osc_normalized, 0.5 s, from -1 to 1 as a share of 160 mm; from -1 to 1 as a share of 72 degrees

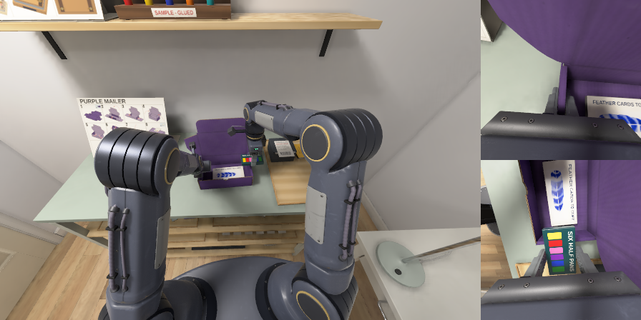R 519 -122 964, 0 0 -100, 100 -3 0, 54. L 570 114 867, 59 -2 -81, -3 -100 0, 9. Base. Camera 51 -10 1470, 67 -8 -74, -12 -99 0

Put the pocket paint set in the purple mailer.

[0.074, 0.635, -0.232, -0.003, 0.001, 0.014, 0.08, 0.000, 0.003, 0.000, 0.000, 0.000, 0.000, 0.88, 0.000, 0.000, 0.000]
